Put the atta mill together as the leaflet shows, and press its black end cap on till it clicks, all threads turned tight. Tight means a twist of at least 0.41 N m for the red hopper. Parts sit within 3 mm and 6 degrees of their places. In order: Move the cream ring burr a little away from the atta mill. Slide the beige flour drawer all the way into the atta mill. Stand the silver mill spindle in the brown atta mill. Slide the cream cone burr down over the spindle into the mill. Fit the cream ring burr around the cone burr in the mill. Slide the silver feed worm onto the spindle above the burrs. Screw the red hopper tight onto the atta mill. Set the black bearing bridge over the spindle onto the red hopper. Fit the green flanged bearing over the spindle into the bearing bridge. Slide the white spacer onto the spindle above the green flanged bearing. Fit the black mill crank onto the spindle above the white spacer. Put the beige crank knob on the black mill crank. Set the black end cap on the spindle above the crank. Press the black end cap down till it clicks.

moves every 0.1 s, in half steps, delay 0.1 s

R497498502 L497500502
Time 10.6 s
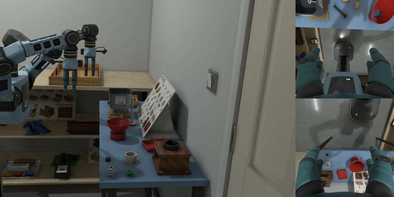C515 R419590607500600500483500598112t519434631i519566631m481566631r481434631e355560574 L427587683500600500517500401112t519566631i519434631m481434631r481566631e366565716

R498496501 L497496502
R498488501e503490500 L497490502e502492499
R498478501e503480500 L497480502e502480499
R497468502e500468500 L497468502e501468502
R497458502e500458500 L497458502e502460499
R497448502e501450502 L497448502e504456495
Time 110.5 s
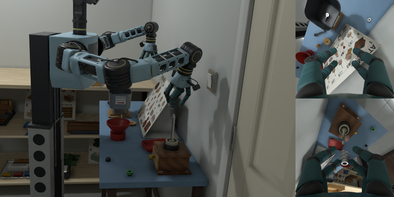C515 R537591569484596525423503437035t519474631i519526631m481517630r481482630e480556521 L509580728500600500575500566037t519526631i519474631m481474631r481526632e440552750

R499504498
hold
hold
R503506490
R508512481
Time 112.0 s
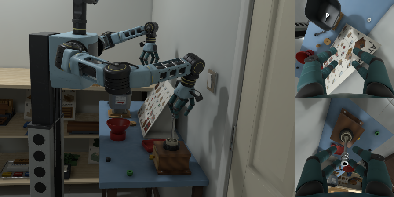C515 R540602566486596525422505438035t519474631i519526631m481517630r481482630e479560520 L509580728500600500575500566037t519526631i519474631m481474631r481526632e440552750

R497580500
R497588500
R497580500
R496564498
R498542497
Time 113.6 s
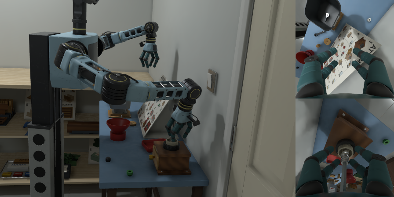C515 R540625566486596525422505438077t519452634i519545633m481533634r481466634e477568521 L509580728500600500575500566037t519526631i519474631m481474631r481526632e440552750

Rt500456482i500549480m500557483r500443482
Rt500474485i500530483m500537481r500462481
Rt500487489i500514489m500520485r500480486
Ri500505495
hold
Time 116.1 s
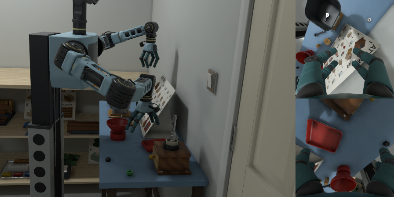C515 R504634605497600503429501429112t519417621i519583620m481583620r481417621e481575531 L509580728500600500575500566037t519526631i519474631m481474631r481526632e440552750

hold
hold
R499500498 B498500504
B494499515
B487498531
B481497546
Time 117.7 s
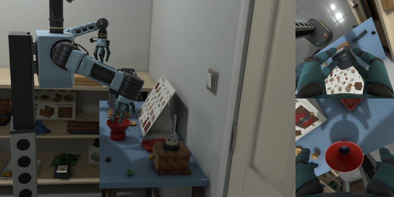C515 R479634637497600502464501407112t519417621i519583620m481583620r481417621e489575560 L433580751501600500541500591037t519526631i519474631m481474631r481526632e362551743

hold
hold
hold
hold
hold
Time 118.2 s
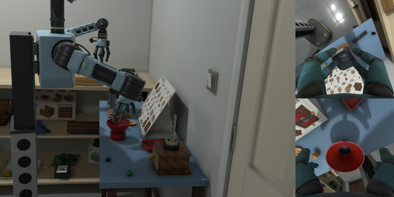C515 R480634637497600502464501407112t519417621i519583620m481583620r481417621e489575560 L434580751500600500542500591037t519526631i519474631m481474631r481526632e362552744

hold
R499500498
R484496505499500498500
R468492511496500495500
R461490515498498494500
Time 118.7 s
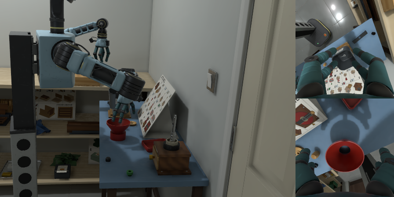C515 R478634638497600502464500407112t519417621i519583620m481583620r481417621e489575562 L434580751500600500542500591037t519526631i519474631m481474631r481526632e362552744

R464490512498498494500
R476494508
hold
hold
hold
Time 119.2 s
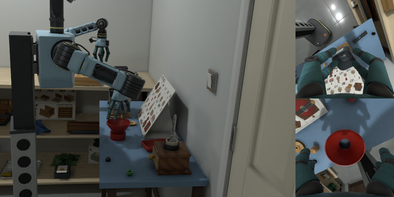C515 R473633640500600500465500406112t519417621i519583620m481583620r481417621e489575565 L434580751500600500542500591037t519526631i519474631m481474631r481526632e362552744

hold
R498514497
R498530497
R498542497
R498542497
R498536497
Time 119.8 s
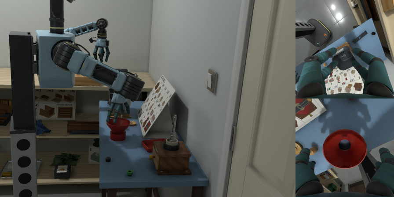C515 R473638640500600500465500406112t519417621i519583620m481583620r481417621e488578565 L434580751500600500541500591037t519526631i519474631m481474631r481526632e362552744

R498528497
hold
hold
hold
R498500497
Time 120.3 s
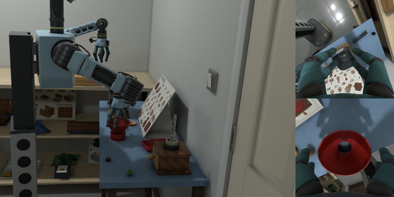C515 R472642640500600500465500406112t519417621i519583620m481583620r481417621e488579565 L434580751500600500542500591037t519526631i519474631m481474631r481526632e362552744

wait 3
Rt500511507i500488508m500488508r500513508
Ri500487508
Rt500510507i500488508m500489507r500512508
Rt500513505i500488505m500487505r500511505
Rt500513504i500489504m500488504r500511504
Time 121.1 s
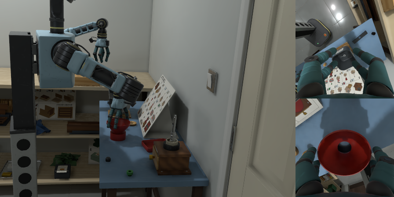C515 R472642640500600500465500406112t519430629i519569629m481570629r481431629e488579565 L434580751500600500542500591037t519526631i519474631m481474631r481526632e362552744

Rt500503501i500497501m500497501r500502501
Rt500506503i500490504m500490504r500509503
Rt500513505i500479506m500480506r500518505
Rt500516505i500476506m500476506r500522505
Rt500516504
Rm500478505
hold
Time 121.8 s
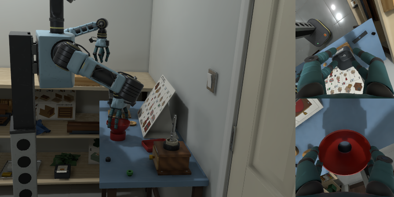C515 R472642640500600500465500406112t519434630i519565631m481566630r481436631e488579565 L434580751500600500541500591037t519526631i519474631m481474631r481526632e362552744

hold
R500476497
R501450494
R505418484
R510400467
R519396443
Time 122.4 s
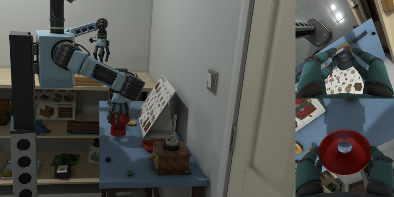C515 R473631638500600500465500406112t519434630i519565631m481566630r481436631e490575563 L434580751500600500542500591037t519526631i519474631m481474631r481526632e362552744

R528402421
R534412406
R538418398
R543422397
R547424399
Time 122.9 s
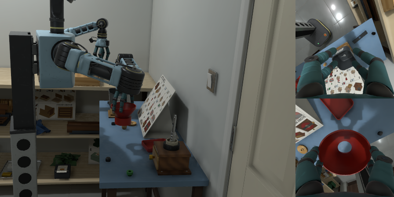C515 R481611619500600501465501406112t519434630i519565631m481566630r481436631e488564543 L434580751500600500542500591037t519526631i519474631m481474631r481526632e362552744

R555426403
R562428406498496501500
R565434413498480501500
R565442423497458500500
R564448432499436498500
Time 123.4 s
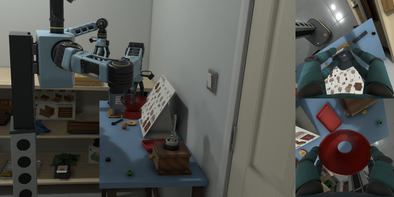C515 R494597600500600500475500403112t519434630i519565631m481566630r481436631e480556526 L434580751500600500542500591037t519526631i519474631m481474631r481526632e362552744

R562452440499422498500
R562454443500416500500
R563456444500414500500
R566456448499414498500
R567458449499414498500
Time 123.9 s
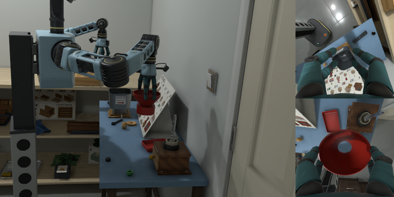C515 R509587587500600500536500407112t519434630i519565631m481566630r481436631e476553522 L434580751500600500542500591037t519526631i519474631m481474631r481526632e362552744

R568460451499414498500e505486504
R568460451499412498500e506486505
R568462451499412498500e510488510
R568462451500412497500e512492513
R570466450500414497500e513490518
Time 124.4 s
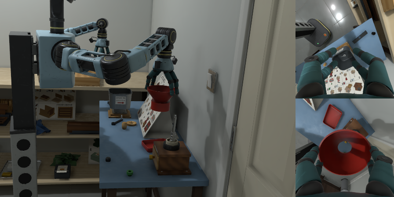C515 R524579577500600500586500450112t519434630i519565631m481566630r481436631e477551523 L434580751500600500542500591037t519526631i519474631m481474631r481526632e362552744

R570476450499414498500e513488518
R557504459499414498500e512498513
R541538471499418498500e502508503
R521578484499442498500
R507608492499468498500
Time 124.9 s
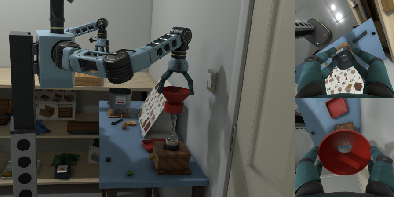C515 R536582569500600500600500508112t519434630i519565631m481566630r481436631e479551524 L434580751500600500542500591037t519526631i519474631m481474631r481526632e362552744

R499622496
R496622498
R497604500
R496582501
R496548501
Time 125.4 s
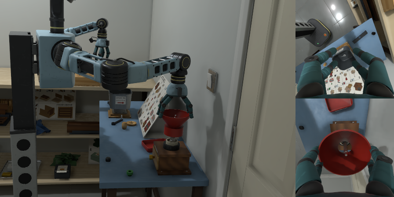C515 R537607569500600500599500513112t519434630i519565631m481566630r481436631e476557522 L434580751500600500541500591037t519526631i519474631m481474631r481526632e362552744

Rt499516504i501477505m501478505
R497504500
hold
hold
hold
hold
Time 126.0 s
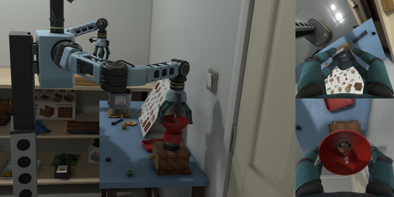C515 R537610569501600500599499513112t519434630i519565631m481566630r481436631e476558522 L434580751500600500542500591037t519526631i519474631m481474631r481526632e362552744

hold
R496496501
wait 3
R496508505
R497518510501500502500
R497524510
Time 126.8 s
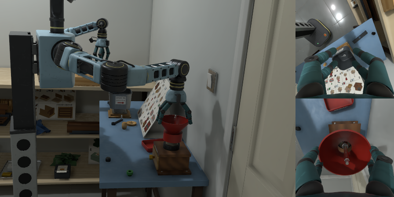C515 R536612570500600500599500513112t519434630i519565631m481566630r481436631e476558522 L434580751500600500542500591037t519526631i519474631m481474631r481526632e362552744

R498524504
R496520501
R496518498
R497514500
R499510498
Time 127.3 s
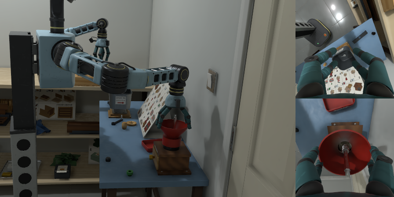C515 R536617570500600500599500513112t519434630i519565631m481566630r481436631e476560522 L434580751500600500542500591037t519526631i519474631m481474631r481526632e362552744

R497506500
hold
hold
hold
R499496498500506500500
R499498498500542500500
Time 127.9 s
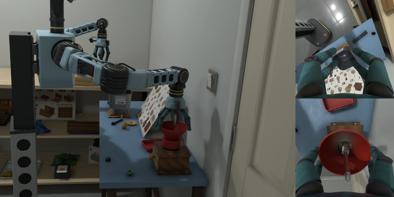C515 R536618570500600500599500513112t519434630i519565631m481566630r481436631e476560522 L434580751500600500542500591037t519526631i519474631m481474631r481526632e362552744

R497500500500582500500
R497500500500612500500
R497500500500622500500
R499500498500624500500i501478505m501479505r501520505
R500502497500626500500
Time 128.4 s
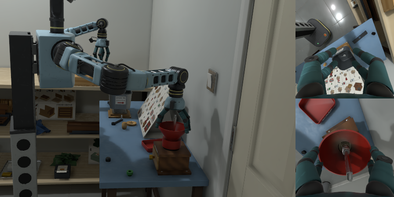C515 R536618571500600500585500448112t519434630i519565631m481566630r481436631e476561522 L434580751500600500542500591037t519526631i519474631m481474631r481526632e362552744

R500502497500626500500
R500504497500626500500
R500502497500624500500
R500502497500624500500
R500502497500624500500
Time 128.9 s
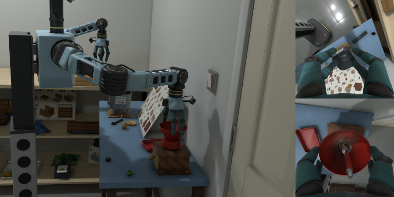C515 R536618571500600500507500400112t518434630i519565631m481566630r481435631e476562523 L434580751500600500542500591037t519526631i519474631m481474631r481526632e362551744

R500502497500626500500
R499502496500626500500
R499500496500624500500
R501500494500624500500
R499502496498624501500
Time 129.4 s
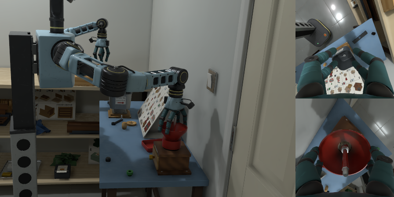C515 R536619571500600500423500437112t518434630i519565631m481566630r481436631e476563523 L434580751500600500541500591037t519526631i519474631m481474631r481526632e362551744

R499502496498626501500
R498500494500626500500
R498500494500626500500
R498502494500624500500
R498500494500624503500
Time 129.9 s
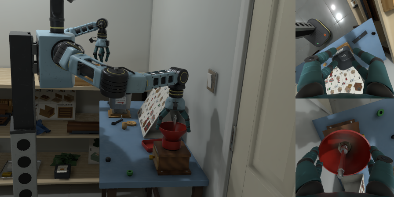C515 R536619571500600500404500527112t518434630i519565631m481566630r481436631e476564523 L434580751500600500541500591037t519526631i519474631m481474631r481526632e362552744

R496500495500624503500
R496500495498626501500
R496502495498626501500
R496500495500624500500
R496500495500624500500
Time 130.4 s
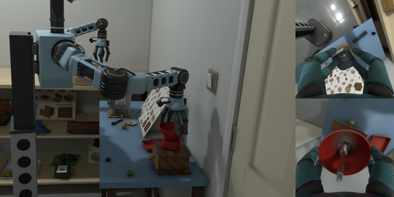C515 R536619571500600500466500594112t518435630i519566631m481566630r481436631e476565523 L434580751500600500542500591037t519526631i519474631m481474631r481526632e362552744

R498500497500624500500
R496500498501618502500
R496500498501582502500
R496500498501542502500t500517505r501519504
hold
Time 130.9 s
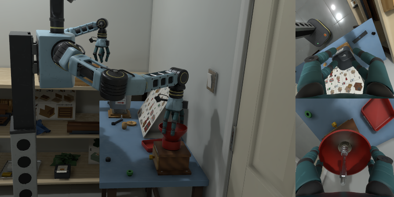C515 R536619571500600500545500589112t518435630i519566631m481566630r481436631e475566523 L434580751500600500542500591037t519526631i519474631m481474631r481526632e362552744

hold
R496500498500500500500
hold
R499498498
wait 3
Rt500514504i500480505m500481505r500515504
Rt500506502i500492503m500492503r500506502
Rt500499500i500501500m500501500r500499500
Rt500497499i500503499m500503499r500497499
Rt500496498i500504498m500504498r500496498
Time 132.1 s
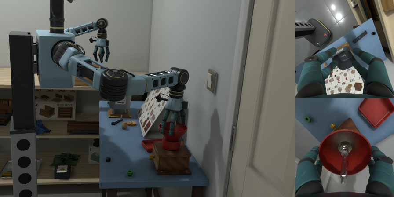C515 R536619570500600500548500588112t519433630i519568630m481569629r481434631e476566524 L434580751500600500542500591037t519526631i519474631m481474631r481526632e362552744

R497500500t500492495i500508495m500508495r500491495
Rt500494496i500506496m500506496r500492496
Rt500496498i500503498m500503498r500495497
R499498498500498500500t500499500r500498499
R499500498500466500500m500499501
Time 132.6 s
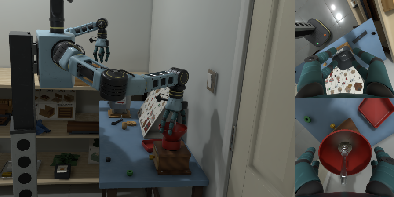C515 R536619570500600500547500588112t519425626i519575626m481575626r481426626e476566523 L434580751500600500542500591037t519526631i519474631m481474631r481526632e362552744

R497500500500424500500
R497500500502390499500
R497500500502376499500
R499500498502374499500
R499500498500374500500
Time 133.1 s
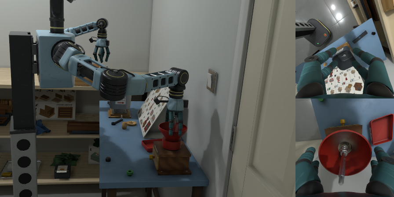C515 R536619571500600501475499597112t519426626i519574626m481574626r481426626e476566523 L434580751500600500542500591037t519526631i519474631m481474631r481526632e362552744

R499498498500374500500
R497498500502372499500
R497498500502372499500
R497500500502374499500
R499500498502374499500
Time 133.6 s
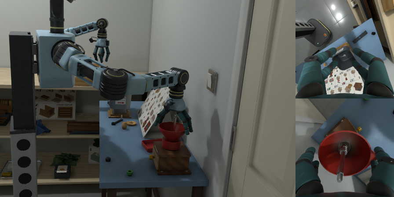C515 R536619571499600501406499534112t519426626i519574626m481574626r481426626e476565523 L434580751500600500542500591037t519526631i519474631m481474631r481526632e362552744

R499500498502374499500
R499498498502374499500
R499498498500374497500
R499498498500372497500
R496500498502372499500
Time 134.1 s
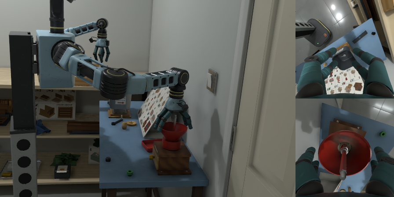C515 R536619571500600501419500442112t519426626i519574626m481574626r481426626e476564523 L434580751500600500542500591037t519526631i519474631m481474631r481526632e362552744

R496500498500374500500
R499498498500374500500
R499498498502374499500
R499498498502372499500
R497500500502372499500
